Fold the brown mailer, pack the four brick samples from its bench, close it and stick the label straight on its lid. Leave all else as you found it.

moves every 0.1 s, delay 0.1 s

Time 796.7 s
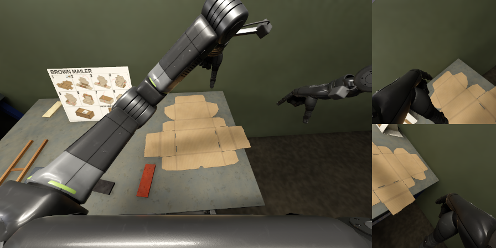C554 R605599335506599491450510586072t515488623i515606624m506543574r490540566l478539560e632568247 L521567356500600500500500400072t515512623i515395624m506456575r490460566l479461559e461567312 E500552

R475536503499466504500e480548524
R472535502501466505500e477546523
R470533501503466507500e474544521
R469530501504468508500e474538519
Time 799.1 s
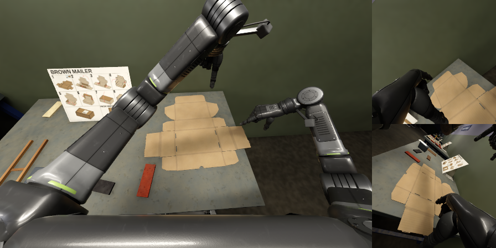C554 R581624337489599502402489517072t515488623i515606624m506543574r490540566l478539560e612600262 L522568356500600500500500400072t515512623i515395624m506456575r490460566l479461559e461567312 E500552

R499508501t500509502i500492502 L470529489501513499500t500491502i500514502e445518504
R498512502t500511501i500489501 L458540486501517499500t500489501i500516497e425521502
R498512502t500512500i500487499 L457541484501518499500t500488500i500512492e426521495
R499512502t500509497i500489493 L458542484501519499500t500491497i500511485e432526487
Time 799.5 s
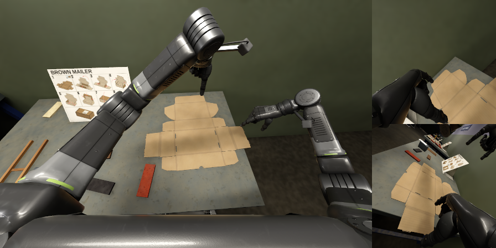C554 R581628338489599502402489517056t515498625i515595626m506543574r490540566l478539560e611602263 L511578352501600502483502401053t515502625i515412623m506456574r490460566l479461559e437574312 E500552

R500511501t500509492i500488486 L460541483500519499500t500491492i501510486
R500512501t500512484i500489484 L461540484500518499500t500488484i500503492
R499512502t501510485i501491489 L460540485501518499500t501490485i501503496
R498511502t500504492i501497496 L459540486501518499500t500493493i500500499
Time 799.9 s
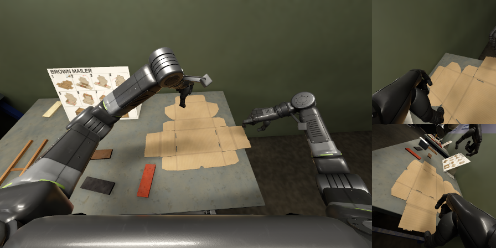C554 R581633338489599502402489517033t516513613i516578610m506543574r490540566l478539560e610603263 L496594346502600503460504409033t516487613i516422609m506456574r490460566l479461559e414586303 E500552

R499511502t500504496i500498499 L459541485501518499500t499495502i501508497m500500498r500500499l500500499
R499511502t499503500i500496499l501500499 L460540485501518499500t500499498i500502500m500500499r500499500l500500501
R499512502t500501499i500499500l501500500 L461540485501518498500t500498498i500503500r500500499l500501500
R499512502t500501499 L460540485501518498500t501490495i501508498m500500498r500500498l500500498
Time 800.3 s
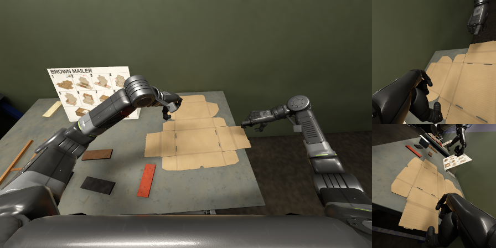C554 R581638340489599502402489517026t516518607i516574607m506543574r490540566l479539559e609604263 L481610341504600504439506421026t516482609i517427607m506456573r490459566l479461560e395592287 E500552

R499512502 L459541485501518499500t500500499i500498501m500500501r500500501l501500500
R499512502i500501500 L459541486501518499500t500502499r500500501l500500501
R499511502 L459541486501518499500
R500511502 L460540486501518499500
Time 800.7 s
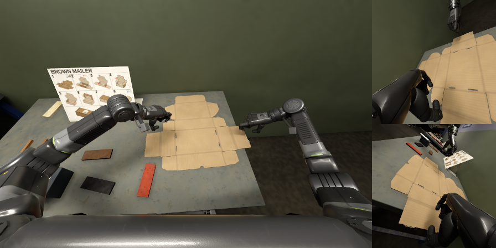C554 R581643341489599502402489517026t516518606i516575608m506543574r490540566l479539560e608605264 L466626336507600504422508438025t516481606i517426608m506457574r490460566l479461560e381591271 E500552

R500511502 L460541486501518499500
R500507502 L460541486502518499500
R499503501 L463538487502517499500
L475525491501511499500
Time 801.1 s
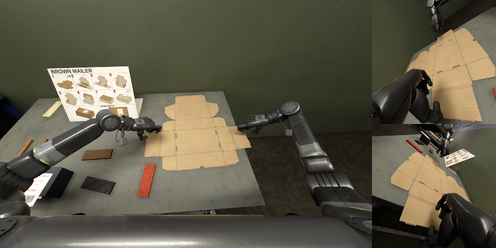C554 R581646342489599502402489517026t516518606i516575607m506543574r490540566l479539560e607606265 L451642331509599504410510458026t516481606i516425608m506456574r490460566l478461560e374588261 E500552

L489511496500505500500
hold
R501499499
hold
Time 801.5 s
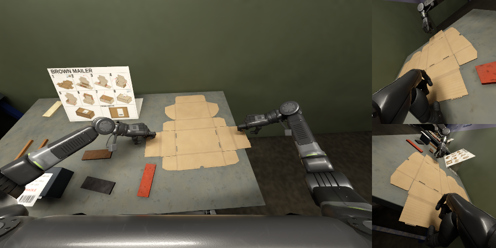C554 R581646342490599502402489517026t516518606i516575607m506543574r490540566l479539560e607606265 L447647329510599504407511465026t516481606i516425608m506456574r490460566l478461560e374588260 E500552

hold
hold
R500499500 L500498499
hold
hold
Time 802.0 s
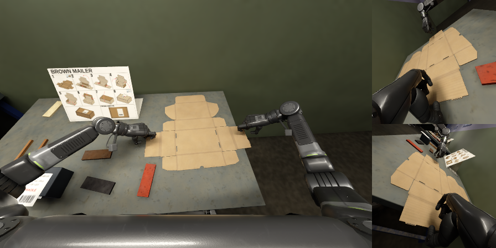C554 R581646342490599502402489517026t516518606i516575607m506543574r490540566l479539560e607606265 L447647329510599504407510465026t516481606i516425608m506456574r490460566l478461560e374588260 E500552

hold
R500511501 L501512500
R500522501 L502523501
R500525501 L503525500
R500518501 L502517501
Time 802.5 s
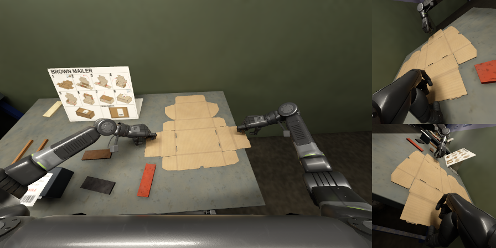C554 R581650342489599502402489517026t516518606i516575607m506543574r490540566l479539560e606607265 L447651329510599503407510465026t516481606i516425608m506456574r490460566l478461560e375590260 E500552

R499510500 L501510499
R498505499 L501506499
R496501499 L504504499
R493501499 L507503500
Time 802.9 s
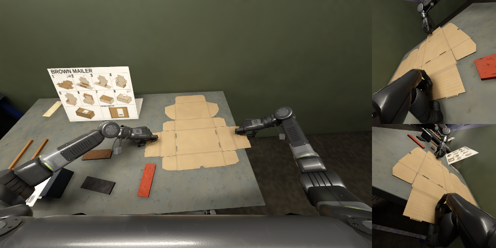C554 R581656342489599502402489517026t516518606i516575607m506543574r490540566l479539560e604608266 L448655330509599504407510465026t516481606i516425608m506456574r490460566l478461560e377592261 E500552

R491501499 L510503500
R491500499 L510503501
R493500500t501501500 L508504500t501500500
R495501498499500500500 L507504502500501498500
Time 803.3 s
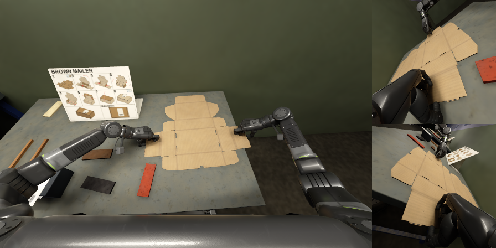C554 R579655342490599502402490517027t515517607i516575607m506543574r490540566l479539560e604609265 L450655331508600504407509465028t515484607i516425608m506456574r490460566l478461560e378593262 E500552

R496502488499505500500i500501501 L505504512500506498500t502497500
R497502479499509500500t502503499 L504505522500510498500t502496499
R496501481500508501500i499501501 L504505521500509499500t500495499
R496501491500504501500t503504498 L504505511t498494499
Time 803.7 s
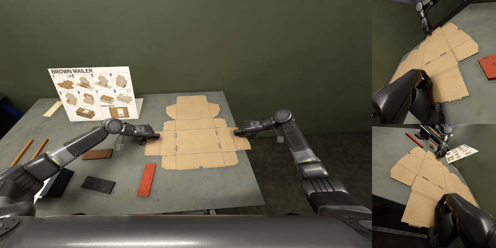C554 R579655338491600503403490524028t515516607i517575607m506543574r490540566l479539560e606610257 L450655336509600503404509473029t519485607i516425608m506456574r490460566l478461560e381595268 E500552

R500501498t502501500i500500501 L499504504
R505499500t501503500i500496499m500500499r500501499l500500499 L494501502t497494499e497497498
R508489500m500500497r500500497l500500498 L491492502t497494498e493492497
R506478503t501504499i501494499l500500497 L494480504t497496499
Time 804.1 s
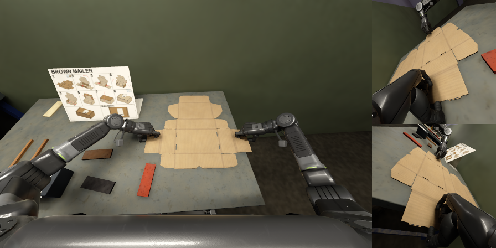C554 R580655336490599503404489526025t515518607i517573607m506543574r490540565l479539559e608610256 L448655337509600502404509475024t518480606i516425608m506456574r490460566l478461560e381594268 E500552

R491472516t501500499i500503501m500500501r500500501l500500501 L510473516t498500500
R474477531r500500502 L526476530t499503501
R463486543 L537485542
R460493547m500500501r500500501 L539493547
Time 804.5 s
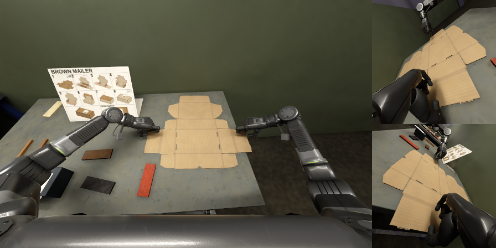C554 R575646344490599503404489526025t516519606i517574608m506543574r490540565l478539559e604608266 L454647344510599503404510475024t516480606i516425608m506456574r490460566l478461560e387594277 E500552

R460497547 L540497547
R462498544 L537498544
R475498528 L525498528
R489498511 L510498511
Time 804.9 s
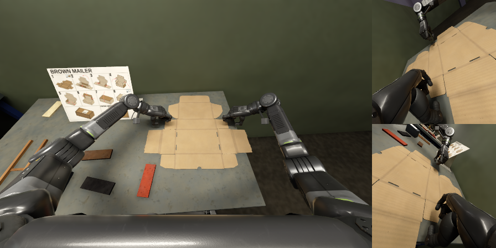C554 R560646361490599502404490526026t516518606i517575608m506543574r490540566l478539560e592605281 L468646361510599502404510475025t516481606i516425608m506456574r490460566l478461560e403595291 E500552

hold
L499498498
hold
hold
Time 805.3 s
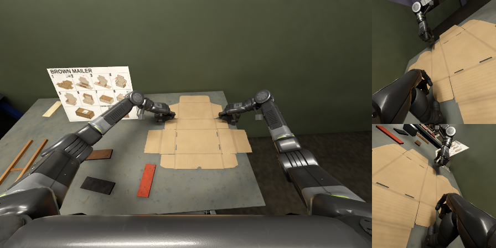C554 R559645362490599503404490526026t516518606i517575608m506543574r490540566l478539560e592605282 L469645363510599502404510475025t516481606i516425608m506456574r490460566l478461560e404595291 E500552

hold
R500500500 L499500500
hold
hold
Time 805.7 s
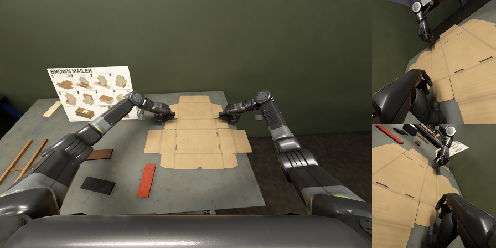C554 R559646362490599503404490526026t516518606i517575608m506543574r490540566l478539560e592605282 L469646363510599502404510475025t516481606i516425608m506456574r490460566l478461560e404595291 E500552

hold
R500513499 L501513497
R500525499500499500500 L502525496500499500500
R499528498 L502528496
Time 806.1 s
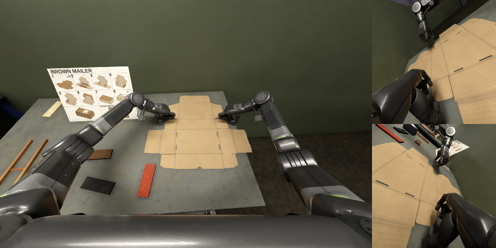C554 R559651362490599502404490525026t516518606i517575608m506543574r490540566l478539560e591606282 L470651362510599502404510474025t516481606i516425608m506456574r490460566l478461560e405597290 E500552

R500518499 L501519498
R499511499 L500510499
R498506499 L501506498e501500500
R495505498 L504505498
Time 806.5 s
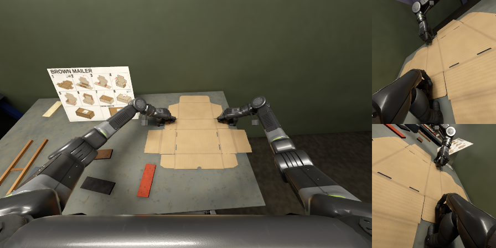C554 R559655363490599503404490525026t516519606i517575608m506543574r490540566l478539560e589607283 L470655363510599503404510474025t515481606i516425608m506456574r490460566l478461560e406599290 E500552

R491505499 L508505499t501501501
R488505499 L511505499500500499500
R489505499 L512504499
R492502499 L508502498t502501501
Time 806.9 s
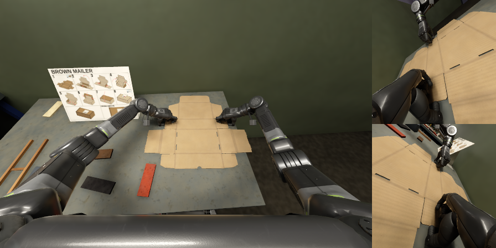C554 R557655363491600503404491525026t515518607i517575608m506543574r490540566l478539560e589607283 L472655363509600503404510473027t515482606i516425608m506456574r490460566l478461560e407599291 E500552

R494500499t501501500 L507499498
R494496499 L506496498t503499500
R494490499500500502500t502503500 L506491498500500498500
R492480498502500507500t502503499 L508481498501500493500t504497499
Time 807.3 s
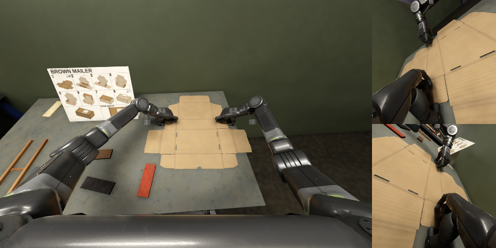C554 R556654362491600502404490525028t515516608i517575608m506543574r490540566l478539560e589607282 L473654362509600503404510474029t516485608i516425608m506456574r490460566l478461560e407598290 E500552

R490471498503500512500t502505498 L510471498503500488500t503496498
R485469497504500515500t502506497 L515468497504500484500t503494497
R480472498503500516500t502507497 L519471497504500484500
R476479498502500513500 L524478497503500487500t502493497
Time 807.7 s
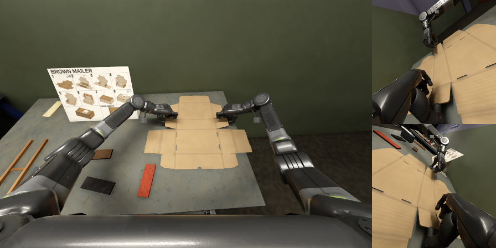C554 R553643363475597507406474524027t515517607i517575608m506543574r490540566l478539560e590608281 L476643363526596507407527474028t516484607i516425608m506456574r490460566l478461560e404599289 E500552

R473487498501500509500t503505498 L528486498502500491500t502494498
R467498499501500505500 L535497498t502497499
R461507499 L540507499e520505508
R459514499499500499500t502498502 L540514499499500501500
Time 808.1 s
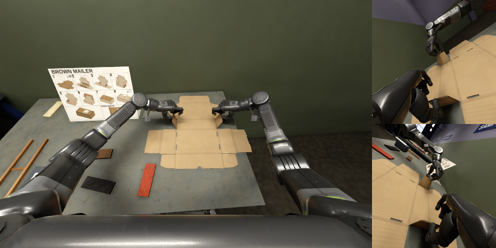C554 R543637363467594509409466523019t517525603i517575608m506543574r490540566l478539560e588610281 L486637363533594510410534475019t518475603i516425608m506456574r490460566l478461560e407600290 E500552

R465520499498500496500t501493504 L534516501499500503500t500504502
R474515500499500495500t500495502 L525513501499500505500t499503502
R483518498498500493500t499496502 L517518498498500507500t498503502
R492522497497500489500t498497501 L508522498497500511500
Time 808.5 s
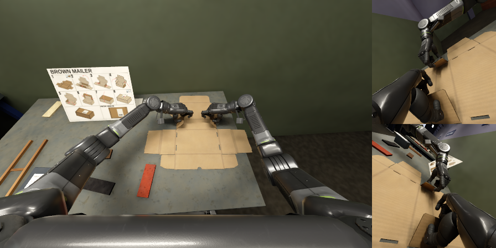C554 R531645362473596507407472524025t518519606i517575608m506543574r490540566l478539560e581612281 L498645362528596507408529475025t518480606i516424608m506456574r490460566l478461560e415601292 E500552

R497522499497500486500 L503523499497500514500t499502501
R500520500497500488500 L499520500497500513500t499502500
R501514500498500492500t499500500 L498515500498500509500
R501509499 L498508500t499501500
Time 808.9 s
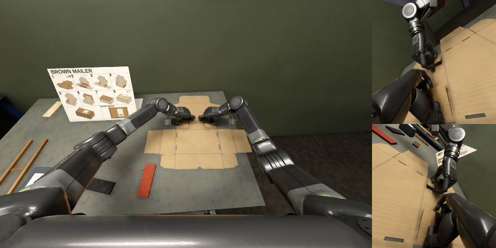C554 R531653362488599502404488525026t517518606i517575608m506543574r490540566l478539560e578611284 L498653362512599503404512474026t517482606i516424608m506456574r490460566l478461560e422599297 E500552

R501506499500500498500 L499505499t500501500
L499505499t499501501
R501501499 L498501499
R506484499 L492484499t501501501
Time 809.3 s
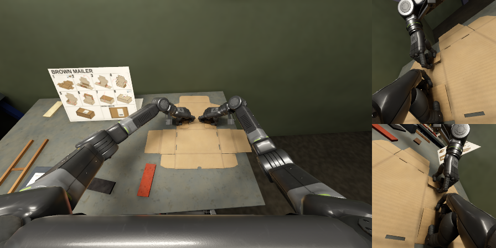C554 R531654363491600502404490525025t516519606i517575608m506543574r490540566l478539560e578611285 L498654363510599503404510474026t516481606i516424608m506456574r490460566l478461560e422599298 E500552

R514463498 L485464498t500501501
R524449494 L477449493t500501500e466481499
R530450485 L470451485
R533465472 L466465472t500500499
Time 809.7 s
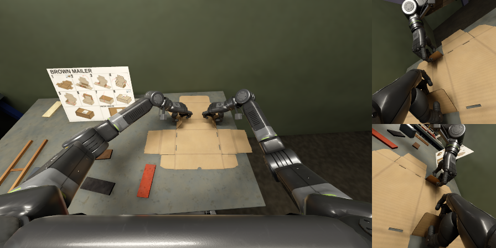C554 R537641360490600502404490525026t516518607i517575608m506543574r490540566l478539560e583609283 L492641360510599503404511474027t516482607i516424608m506456574r490460566l478461560e415595297 E500552

R532481462 L467480461
R531495453 L469494451t500499500
R529502449t500501500 L472502448
R524508446 L477509446
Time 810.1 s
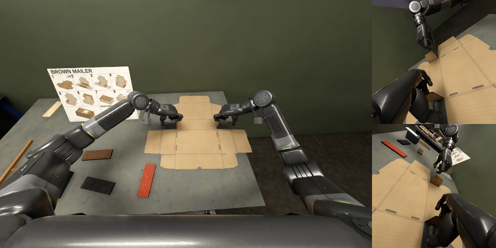C554 R551634344490599503404490525026t516518607i517575608m506543574r490540566l478539560e599610268 L478634344510599504404511474026t516482606i516424608m506456574r490460566l478461560e394593285 E500552

R520512446 L481513446
R515517446 L486517446
R512521446 L489520445
R510522446 L491522445
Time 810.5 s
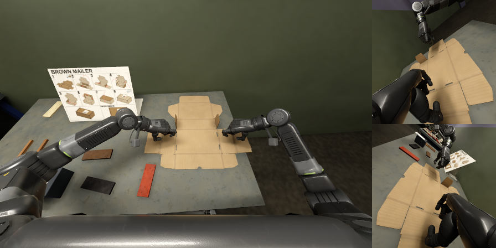C554 R558640323490599503404490525025t516519607i517575608m506543574r490540566l478539560e608612248 L472640323510599503404511474026t516481607i516424608m506456574r490460566l478461560e382593271 E500552

R509521450 L492521449
R506513467 L495514467e488495481
R502506486 L498506486
hold
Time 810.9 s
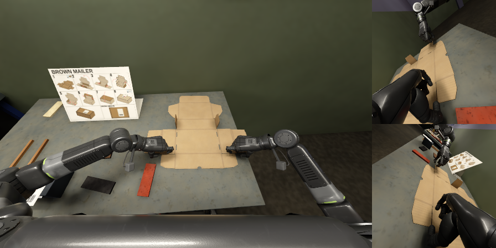C554 R560646310490599503404490525025t516519607i517575608m506543574r490540566l478539560e611610234 L470646310510599503404511474026t516481607i516424608m506456574r490460566l478461560e377592263 E500552

hold
hold
hold
R499512500e494506498 L500512500
